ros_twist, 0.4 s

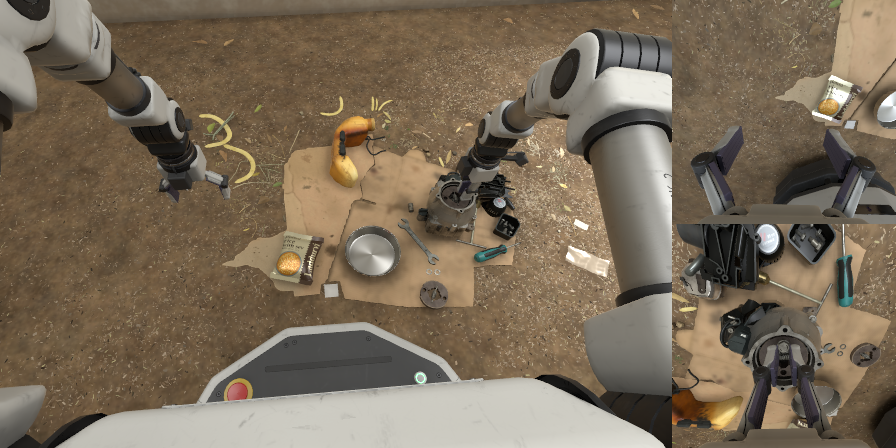R 610 -378 153, 0 0 -100, -100 -4 0, 14. L 563 248 271, 0 0 -100, 0 -100 0, 96. Camera 120 -6 900, 49 -4 -87, -8 -100 0

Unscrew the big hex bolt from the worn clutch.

right_twist: {linear: {x: -0.002, y: 0.000, z: -0.002}, angular: {x: -0.01, y: -0.01, z: 0.04}}
right_gripper: {position: 0.028}
left_twist: {linear: {x: 0.000, y: -0.001, z: 0.000}, angular: {x: 0.00, y: 0.00, z: 0.00}}
left_gripper: {position: 0.096}
